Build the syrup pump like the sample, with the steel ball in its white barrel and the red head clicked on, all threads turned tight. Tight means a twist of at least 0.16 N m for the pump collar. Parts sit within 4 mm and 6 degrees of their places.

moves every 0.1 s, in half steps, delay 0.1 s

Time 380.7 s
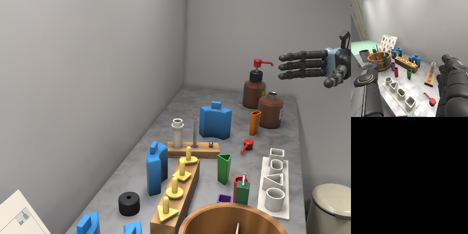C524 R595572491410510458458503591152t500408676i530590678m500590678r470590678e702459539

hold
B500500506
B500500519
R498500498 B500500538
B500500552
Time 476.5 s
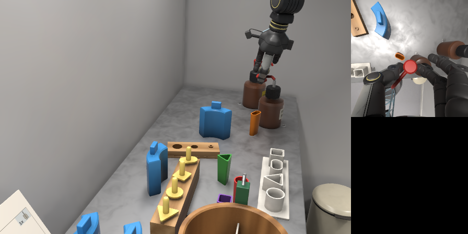C524 R580592552487598517530488595027t500475676i530554678m500525679r470625656e618431478

R535468540487468512500e563488550
R541468541487466514500e558492547
R543470541489464516500e552496545
R545472540492464519500e548500545
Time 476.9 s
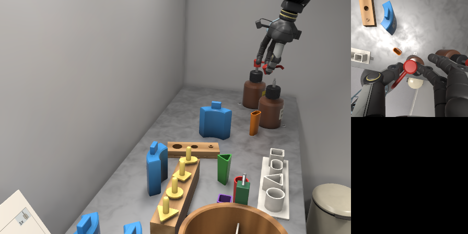C524 R586587558478597506510496599027t500475676i530554678m500525679r470625656e630429487

R553478539493464523500e540506545
R561484541495464525500e535514550
R565494540496464528500e529522557
R561512533498468528500e531532568
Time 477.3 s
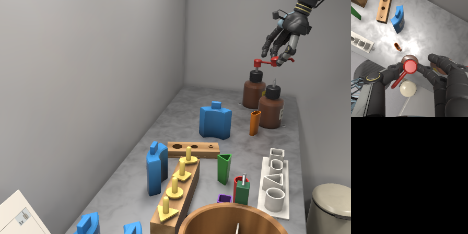C524 R597581567462592492481501598027t500475676i530554678m500525679r470625656e638429496

R552532527499472526500
R536544515500476522500
R521544508500480520500
R506536501501488515500
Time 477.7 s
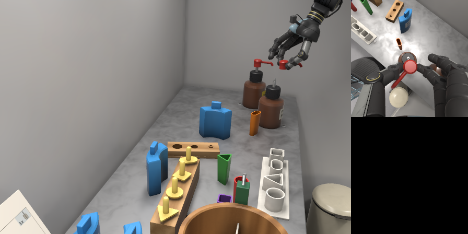C524 R606586572450585484465497593027t500475676i530554678m500525679r470625656e644437511

R502528498
R500516498500500500500
hold
R500500500
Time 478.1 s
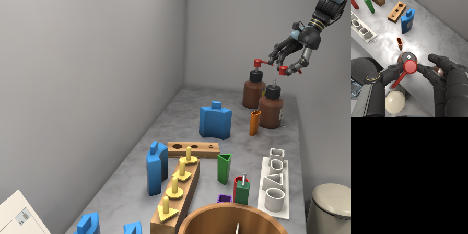C524 R607592572446582481460495591027t500475676i530554678m500525679r470625656e647441517

hold
Rt500501499i500512501m500495498
Rt500512496i500566482m500478492r500495504
Rt500519493i500556488m500469487r500493506
Rt500515495i500532492m500476491r500493506
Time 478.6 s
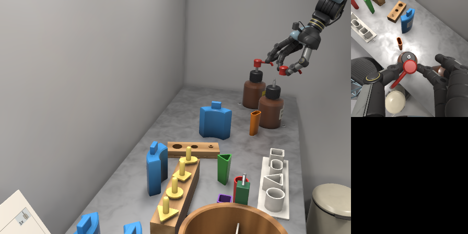C524 R607592572446582481460495591027t500474676i530591676m500525679r470623658e647441517

Ri500498502r500492506
Rr500492506
Ri500492505r500492506
Ri500492504r500492505
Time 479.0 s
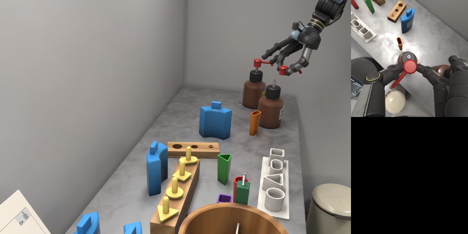C524 R607592572446582481460495591027t500475676i530603672m500525679r470614666e647441517

R487498493i500493503r500492505
R468496485500502500500r500492505
R457500481i500498501r500492505
R459506481500504500500r500492504
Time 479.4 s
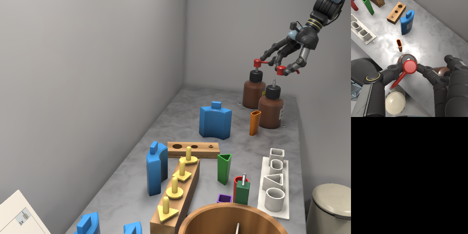C524 R603592570446582481461495592027t500475676i530595676m500525679r470605672e646441516

R474510489
R487512493
R495510497i500499500r500496502
R498510500
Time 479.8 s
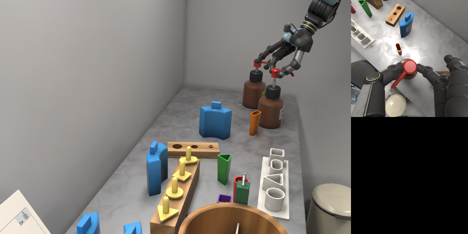C524 R598594568445582482462495592027t500475676i530595676m500525679r470597675e643441515

R500510500
R500512500
R500514500
R500516500t500515495
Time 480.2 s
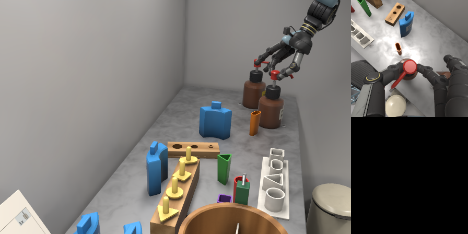C524 R598596568445582482462495592026t500475676i530594676m500525679r470594677e643442517

R500520500t500518494m500472489
R498520500t500521492m500468486
R498520500t500523491m500464484
R498522500t500525489m500460480
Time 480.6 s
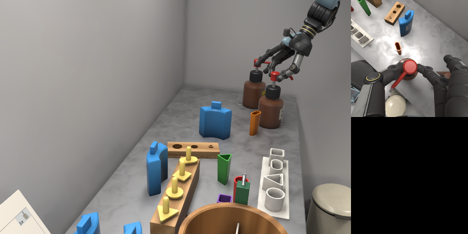C524 R598598568445582482462494592025t500475675i530594676m500524678r470594677e643444518

R498524500t500528488m500456478
R498522500m500456477
R500520498
hold
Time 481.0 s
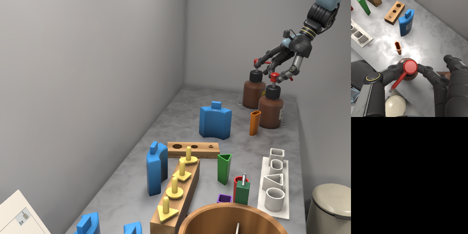C524 R598599568445581482462494592025t500476675i530594676m500524678r470594677e643444519

hold
R498518500t500525490m500459481
Rt500511496m500480493
R498516500t500499500m500499500
Rm500500501
R498510500t500499500m500501500
R498500500
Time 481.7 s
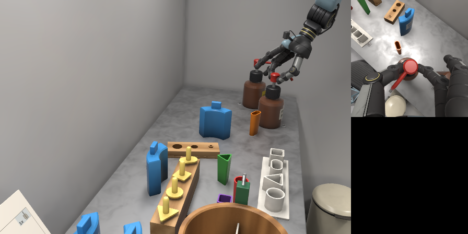C524 R598600568445582482462494592027t500475675i530594676m500525678r470594677e643445519

R500484500t500498500i500502499m500502499r500502499
R500470500t500494500i500507497m500505499r500507497
R502450500t500488501i500518490m500509500r500517491
R504438499t500485501i500520489m500510500r500518489
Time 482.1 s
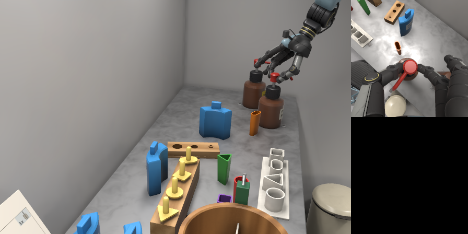C524 R598598568445582482462495592032t500472675i530596675m500528678r470596676e643443518

R510434502t500486500i500519488m500511500r500516490
R515438505t500491500i500514490r500513490
R519446508t500496500i500509493r500511491
R521456508i500506495r500506495
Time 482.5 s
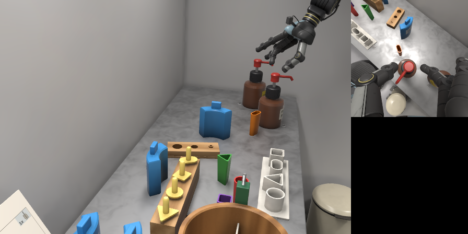C524 R599585569445582483462494592059t500458676i530619662m500540678r470618663e646436511

R517468508r500505496
R515480507r500505496
R507490504r500504497
hold
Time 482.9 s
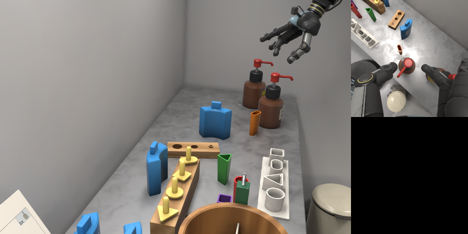C524 R603578570445582482462495592061t500457676i530624657m500542678r470622659e648433507

hold
hold
hold
hold
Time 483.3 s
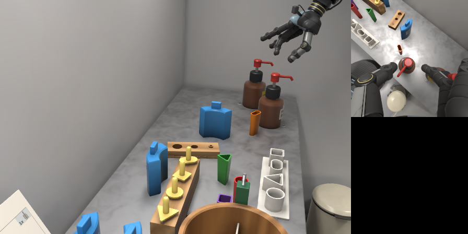C524 R603578570445582482462495592062t500457676i530624657m500542678r470624657e648433507

hold
hold
hold
hold
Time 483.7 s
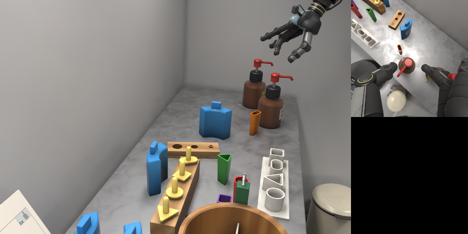C524 R603578570445582482462495592062t500457676i530624657m500542678r470624657e649433507

hold
hold
hold
hold
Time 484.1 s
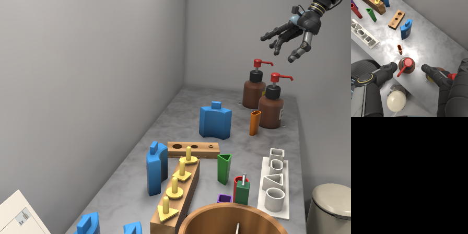C524 R603578570445582482462495592062t500457676i530624657m500542678r470624657e649433507

done
